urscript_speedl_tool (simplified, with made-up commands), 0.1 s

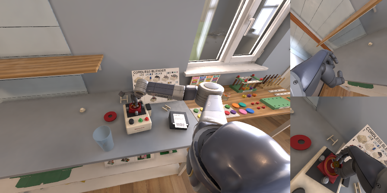R -70 504 534, 0 100 0, -33 0 94, 18, tips 11 31 124, 24 65 125, 5 63 125, -10 41 57, -22 41 52. L -510 321 119, -21 94 27, 57 34 -75, 15, tips 17 -25 106, 17 -68 108, 6 -44 74, -10 -40 66, -21 -39 59. Base. Head -33 39. Camera 654, 0 64 77, 100 0 0

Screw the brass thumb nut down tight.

right: speedl(in_tool([0.000, 0.000, 0.000, 0.00, 0.00, 0.00]), a=5)
right: rq_move(193)
right: set_thumb([0.000, -0.014, 0.002])
right: set_index([0.000, 0.016, 0.000])
right: set_middle([0.000, 0.013, 0.001])
right: set_ring([0.000, 0.000, 0.000])
right: set_little([0.000, 0.000, 0.000])
left: speedl(in_tool([0.000, 0.000, 0.000, 0.00, 0.00, 0.00]), a=5)
left: rq_move(214)
left: set_thumb([0.000, 0.000, 0.000])
left: set_index([0.000, 0.000, 0.000])
left: set_middle([0.000, 0.000, 0.000])
left: set_ring([0.000, 0.000, 0.000])
left: set_little([0.000, 0.000, 0.000])
set_base([0.000, 0.000, 0.00])
set_head([0.00, 0.00])
